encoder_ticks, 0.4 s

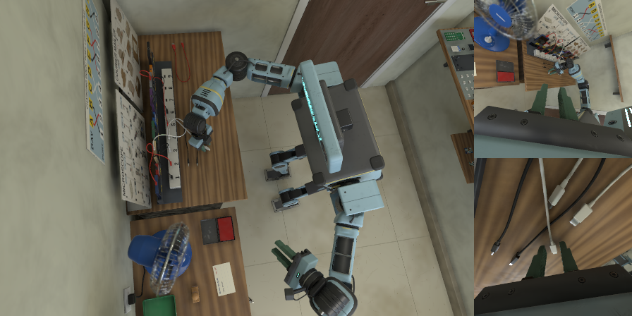R joints 114 32 -88 82 101 -86 -85, 548 -149 19, -20 19 -96, -72 -70 0, 27. L joints 108 65 -15 99 121 -99 -140, 430 345 430, 39 -75 -53, -35 -66 67, 22. Torso joints 356. Base. Camera 669 304 1436, -17 -25 -95, -97 22 11
3347,2417,1044,2985,3195,1066,1079,27,3279,2790,1881,3176,3420,927,456,22,356,0,0,2048

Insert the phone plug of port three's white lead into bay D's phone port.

3340,2416,1042,2983,3189,1073,1075,27,3279,2789,1880,3175,3419,927,455,22,356,0,0,2048
